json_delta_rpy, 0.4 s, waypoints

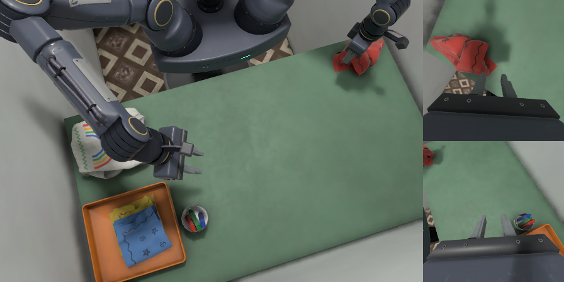R 508 -193 240, 20 53 -83, 93 -36 0, 33. L 288 368 101, 0 -1 -100, 56 -83 0, 34. Base. Camera 653 -196 984, -24 7 -97, 29 96 0

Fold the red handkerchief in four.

{"right": {"position": {"x": -3.1, "y": 25.9, "z": 9.4}, "rotation": {"roll": 5.1, "pitch": -1.9, "yaw": -0.5}}, "left": {"position": {"x": -10.7, "y": 6.3, "z": -14.0}, "rotation": {"roll": 0.3, "pitch": 0.0, "yaw": 9.3}}}
